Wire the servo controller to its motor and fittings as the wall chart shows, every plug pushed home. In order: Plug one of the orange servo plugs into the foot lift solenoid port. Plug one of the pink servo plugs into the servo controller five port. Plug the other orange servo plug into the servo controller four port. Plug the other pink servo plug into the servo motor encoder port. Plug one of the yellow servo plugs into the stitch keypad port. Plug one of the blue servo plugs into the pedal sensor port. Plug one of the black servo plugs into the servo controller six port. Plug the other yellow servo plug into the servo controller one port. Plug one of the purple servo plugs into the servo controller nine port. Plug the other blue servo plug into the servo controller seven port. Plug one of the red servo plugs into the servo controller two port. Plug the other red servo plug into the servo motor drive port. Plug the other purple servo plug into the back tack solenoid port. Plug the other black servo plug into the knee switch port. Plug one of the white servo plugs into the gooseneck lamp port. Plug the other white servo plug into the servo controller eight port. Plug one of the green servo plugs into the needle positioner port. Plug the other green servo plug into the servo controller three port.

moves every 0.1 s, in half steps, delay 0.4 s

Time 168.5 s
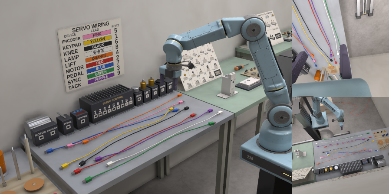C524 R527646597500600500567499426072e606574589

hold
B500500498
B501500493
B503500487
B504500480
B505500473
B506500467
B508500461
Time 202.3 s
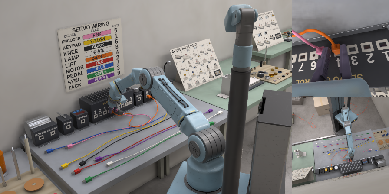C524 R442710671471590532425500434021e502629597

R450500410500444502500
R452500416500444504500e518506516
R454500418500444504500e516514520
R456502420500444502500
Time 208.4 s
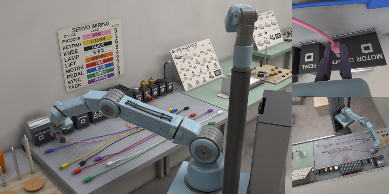C524 R377711610467587537425500434016e462640554

R486500516502500502500
R484500518
R484500520504500504500
R484500520506498506500
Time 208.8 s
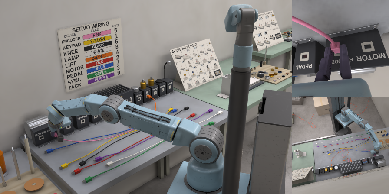C524 R374712613468588536425500434016e461648557

hold
hold
R492500508504498504500
R500500500500500500500
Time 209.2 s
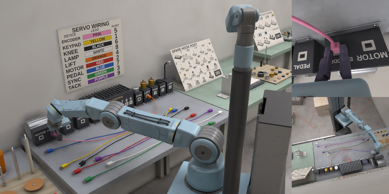C524 R373712614470588536424500435016e460656559

R502500498
R502500498500500500510
R502500498500500500505
hold
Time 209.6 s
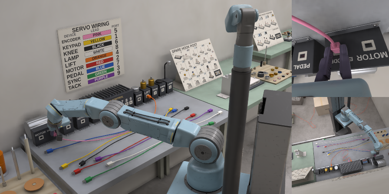C524 R373712614470588536424500434016e460655559

hold
R502496498
R508478486500498500500
R518458472500492500504
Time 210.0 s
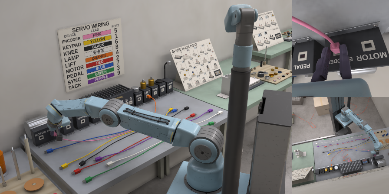C524 R373712614469588536425500434021e460653558

R528458460500478500500
R534474454498466498500
R536482450498458498500
R538488446500450498500
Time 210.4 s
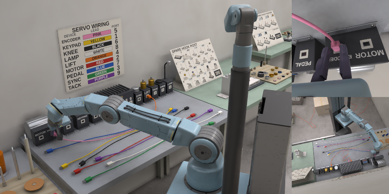C524 R374708612469588535426500433021e461649557

R540494442500442498500
R540498444498438498500
R538500446498438496500
R538500450500440496500e550482558
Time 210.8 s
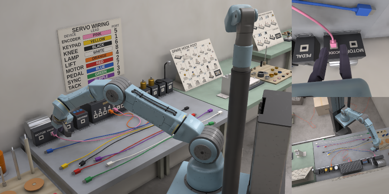C524 R382703601461589525446500416025e468627555

R538500450500440498500e546492558
R538502452498438498500
R538502450498440498500
R538504450500440498500
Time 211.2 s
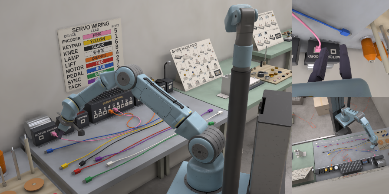C524 R389702590456589508484500401025e479615564

R540508446500438498500
R536514442500440496500
R532522442500444498500
R518532454500458498500
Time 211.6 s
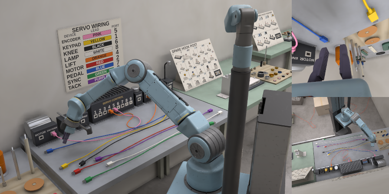C524 R398702577459590485535501406025e488614575

R504538472500474498500
R498524484500488500500
hold
hold
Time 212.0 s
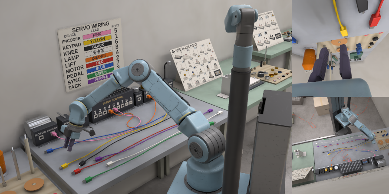C524 R406705565470590470572500430025e491617581

hold
R490528486500502500500
R484554474500504500500
R484556474
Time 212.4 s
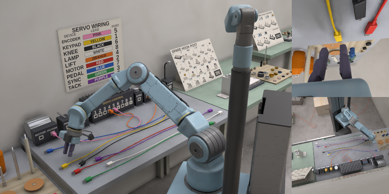C524 R406709562473591467577500436025e489621581

R488538484
R494520492
R498508498
hold
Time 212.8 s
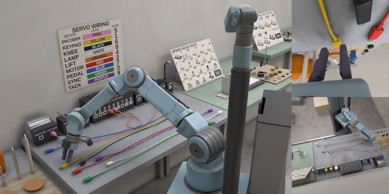C524 R403717558473591468576500435025e486624580

R500500500500500500475
hold
hold
hold
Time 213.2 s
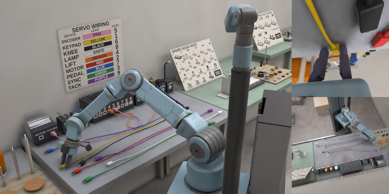C524 R402721557472591468576500435025e483628580

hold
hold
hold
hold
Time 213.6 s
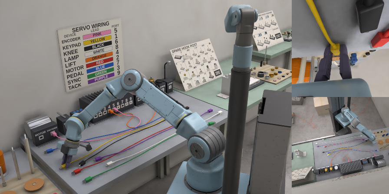C524 R402721557472591468576500435016e483628580

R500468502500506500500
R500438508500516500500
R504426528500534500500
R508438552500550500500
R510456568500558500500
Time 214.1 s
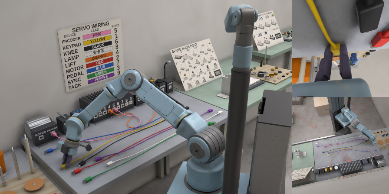C524 R402720557472591468576500435016e483628580

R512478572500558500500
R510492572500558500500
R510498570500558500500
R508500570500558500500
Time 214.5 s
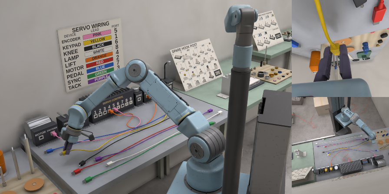C524 R403707563465591476558500418017e489615576

R508500570502560500500
R508498570502560500500
R508498570500558500500
R510500576500558500500
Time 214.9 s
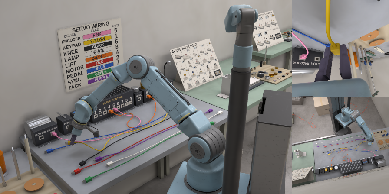C524 R406704581458591495511500401016e491608572

R510500578500560500500
R512500584502560500500
R514502596502556500500
R517502608500540500500
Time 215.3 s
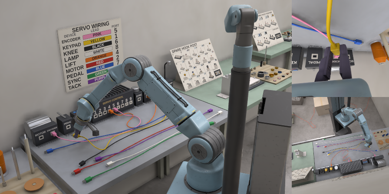C524 R408704596460591514466500406016e487606564

R521506614500524500500
R517522604500512500500
R504536580
R490538552
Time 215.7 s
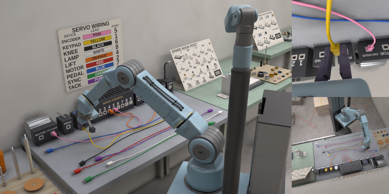C524 R411704613468590529433500426016e481610560

R484528534
R488514514
hold
hold
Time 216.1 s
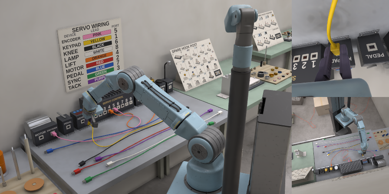C524 R413710636472591532425500434016e480621571

hold
R492500508498500496500
R486500514494500494500
R486502514
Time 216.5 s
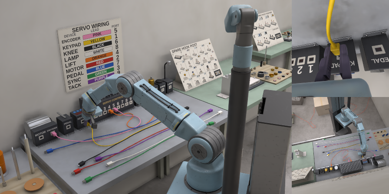C524 R411712639472590532425500434016e479627574

R490500512
R488498512
R488500514
R486500516502500502500
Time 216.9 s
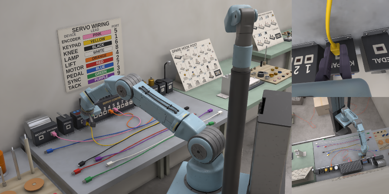C524 R410712641474592530425501434016e478631576

R484500518
R484500518504498504500
R484500518506498506500
R482500520
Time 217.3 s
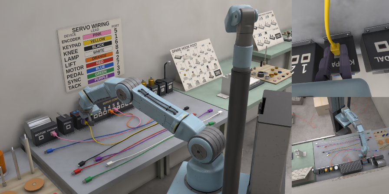C524 R407712643475592529425500434016e477636577

hold
hold
R492500508504500502500
R500500500500500500500
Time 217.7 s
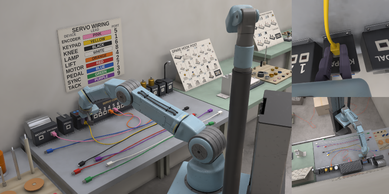C524 R407712644475592529425500434016e476639578

R502500498
R502500498500500500510
R502500498500500500505
hold
hold
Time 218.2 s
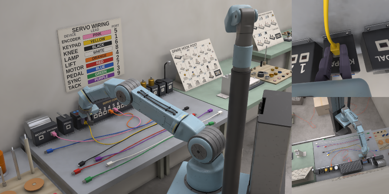C524 R407712644475592529425500434016e477638578

R500494498
R502474486500498500500
R502454470500492500504
R490452444502472502500
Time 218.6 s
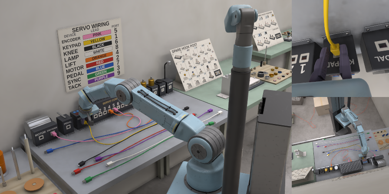C524 R407712644475592529425500434021e477637578

R476466424504452502500
R468482420502444504500
R464492424502440504500
R466500432502438504500
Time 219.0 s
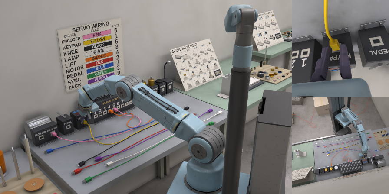C524 R407707641474592528427500432024e478631576

R466500434502438506500
R468500438500440506500
R468500438500440506500
R466502438500440506500
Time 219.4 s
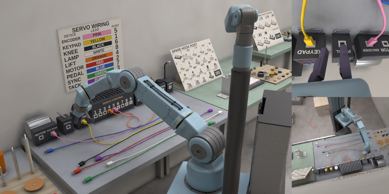C524 R401702624462591517459500409025e482622574

R464506436498440504500
R460516434498442504500
R458526434498444504500
R466534452498460504500
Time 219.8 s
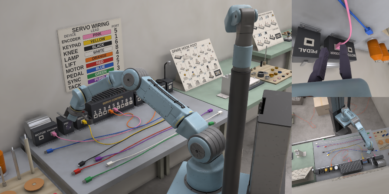C524 R393702610455589498505501400025e484625579

R476536472498476502500
R488522490498490500500
R496508496
R500500498500500502500
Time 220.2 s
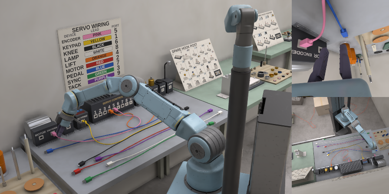C524 R384705596457588478547500412025e479636580

R500500500
R500500500500500500500
hold
R498504498
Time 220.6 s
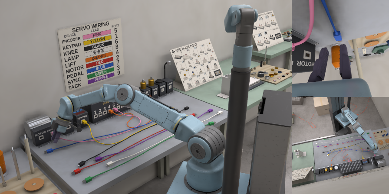C524 R381710592459587472556500417025e475644579

R486526490
R476550478500502500500
R476552478
R482536486
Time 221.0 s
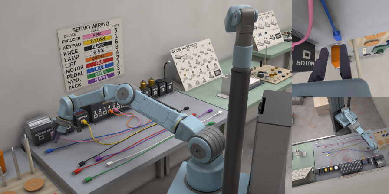C524 R381710592459587472557500418025e476643579

R490520494
hold
hold
R500500500500500500475
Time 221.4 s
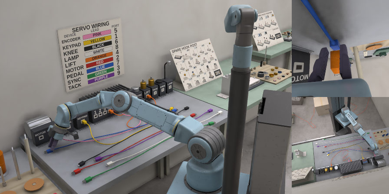C524 R377718589459587472556500417025e472650577

hold
hold
hold
hold
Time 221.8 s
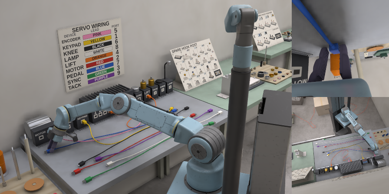C524 R376721588459587472556500417025e471653576

hold
hold
hold
R500470500500508500500
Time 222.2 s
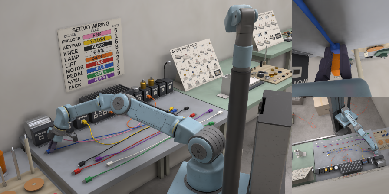C524 R376721588459587472556500417016e471653576

R502442504500518500500
R508434514500534500500
R514448524500550500500
R522460530500556500500
R524472534500558500500
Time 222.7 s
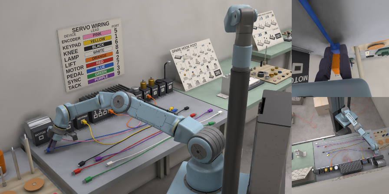C524 R376719588458587473554500416016e471650576

R524484538500558500500
R524490538500556500500
R526494540500558498500
R526498540500558498500
